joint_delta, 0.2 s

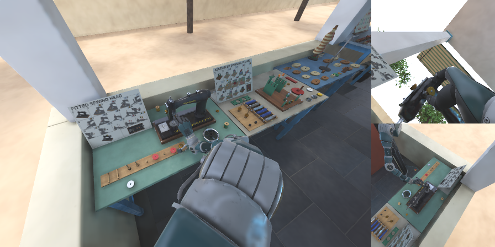R joints -4 44 -32 55 -114 -88 153, 447 -501 185, 87 -50 5, 10 27 96, 18, tips 14 29 124, 24 63 125, 6 63 125, -10 43 56, -22 42 51. Torso joints 839. Base. Head -57 50. Camera 94 -71 796, 35 -53 -77, -84 -55 0

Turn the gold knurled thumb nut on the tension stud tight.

R489515496512491508470502t500499500i500502500m501502500r500499500l500500500 B500500500
